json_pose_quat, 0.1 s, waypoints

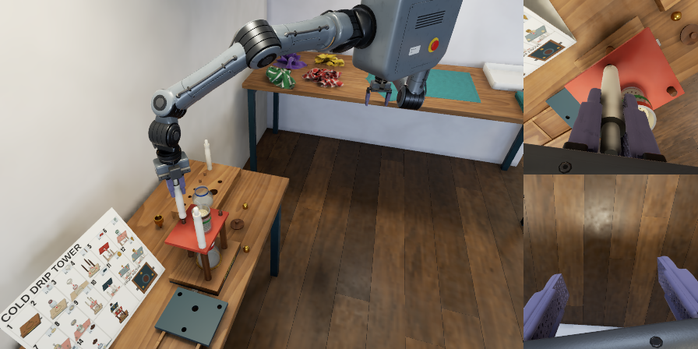R 329 -380 910, 0 0 -100, 58 82 0, 94. L 66 840 1063, 0 0 -100, -11 -99 0, 22. Base. Camera -756 1049 1763, 66 -42 -62, -54 -84 -1
{"right": {"position": [0.329, -0.380, 0.910], "rotation": [0.001, -0.302, -0.953, -0.002], "gripper": 0.094}, "left": {"position": [0.066, 0.840, 1.063], "rotation": [0.001, -0.999, 0.053, 0.002], "gripper": 0.022}, "base": [0.000, 0.000, 0.000]}

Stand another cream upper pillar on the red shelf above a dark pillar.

{"right": {"position": [0.330, -0.380, 0.909]}, "left": {"position": [0.065, 0.841, 1.059], "rotation": [-0.001, -0.999, 0.053, -0.001], "gripper": 0.011}}
